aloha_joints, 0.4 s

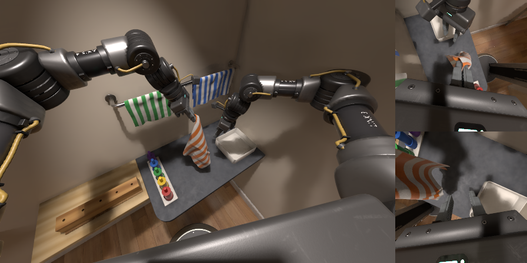R joints 91 39 -101 102 -61 -1 96, 550 -206 248, 13 29 -95, 84 -55 -5, 37. L joints 102 6 -91 85 -63 21 76, 520 -79 402, -8 -46 -88, -98 18 0, 2. Torso joints 879. Base. Head -11 49. Camera 127 -16 772, 65 -13 -75, -20 -98 0
[1.779, 0.113, -1.594, 1.488, -1.104, 0.359, 1.329, 0.02, 1.581, 0.689, -1.760, 1.783, -1.068, -0.014, 1.669, 0.34, 0.879, 0.000, 0.000, 0.000, -0.199, 0.851]

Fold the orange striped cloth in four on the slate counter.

[1.783, 0.106, -1.599, 1.482, -1.105, 0.384, 1.288, 0.00, 1.592, 0.655, -1.779, 1.717, -1.058, 0.049, 1.408, 0.29, 0.879, 0.000, 0.000, 0.000, -0.199, 0.851]
